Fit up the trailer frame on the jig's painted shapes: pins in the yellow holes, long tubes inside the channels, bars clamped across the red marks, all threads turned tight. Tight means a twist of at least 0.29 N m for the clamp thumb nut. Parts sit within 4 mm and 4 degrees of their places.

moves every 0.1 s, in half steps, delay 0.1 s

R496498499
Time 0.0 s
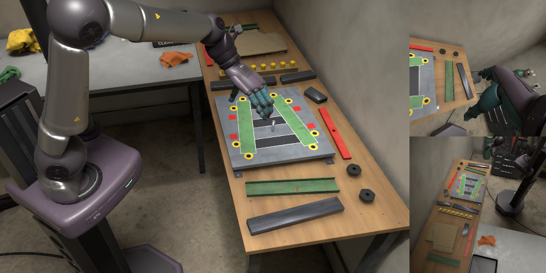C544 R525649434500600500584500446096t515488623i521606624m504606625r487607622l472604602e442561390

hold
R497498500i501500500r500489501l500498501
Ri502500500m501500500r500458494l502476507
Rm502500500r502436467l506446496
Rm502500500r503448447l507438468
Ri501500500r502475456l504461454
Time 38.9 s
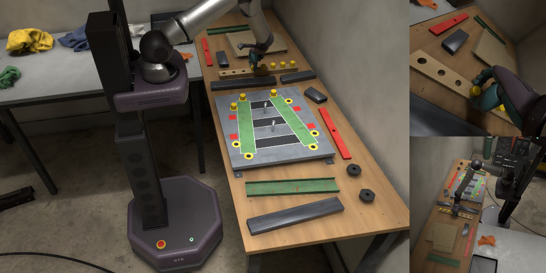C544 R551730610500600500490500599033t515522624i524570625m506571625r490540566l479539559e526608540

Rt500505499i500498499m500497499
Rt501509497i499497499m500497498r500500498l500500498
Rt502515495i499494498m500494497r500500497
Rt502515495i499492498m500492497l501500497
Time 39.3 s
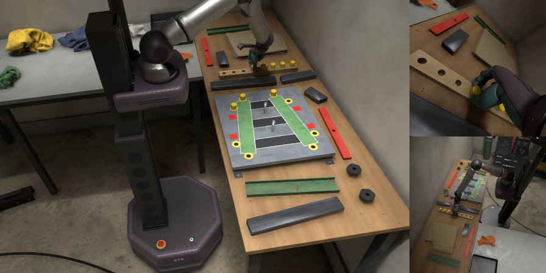C544 R551730610500600500490500599019t515530624i524564625m506565625r490540565l479539558e526608540

R498490499t501514496i499491497m500492497r500500497
R498480499t501514496r500500497l501501498
R498470499l500500498
R498464496r500500497l500500498
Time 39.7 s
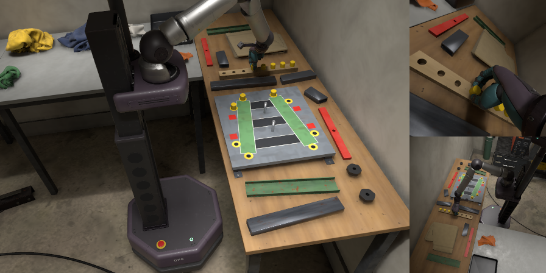C544 R551729610500600500490500599018t515531624i524563625m507564625r490540562l479540555e526607540

R503468487
R508476475i498492498r500501497l500501498e502484478
R520480449e509486461
R530478424
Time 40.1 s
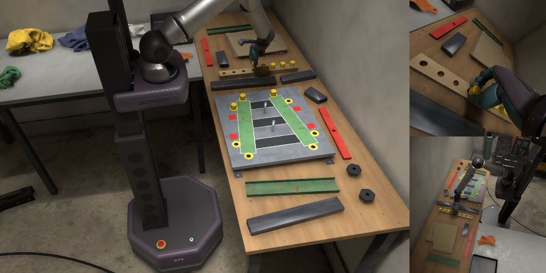C544 R552724608500600500490500599018t515531624i524563625m507564625r490540559l479540553e525603539

R539472400r500501498l500501498
R545468387
R549466382e504476430
R549468379r500501499
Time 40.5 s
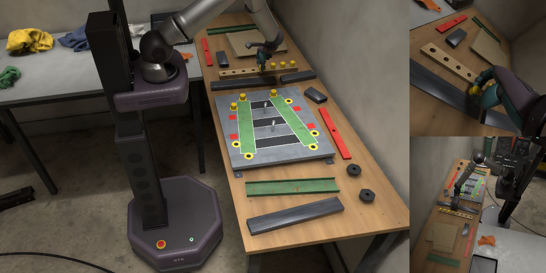C544 R559719591500600500490500599018t515531624i524563625m507564625r490541557l478541551e526599528

R550468378
R550468378
R548470384e501490443
R543476393
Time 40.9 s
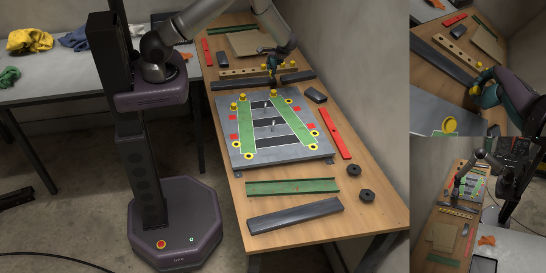C544 R568714570500600500490500599018t515531624i524563625m507563625r490542556l478541551e526595517

R537484406
R531492422
R527502434
R524514440
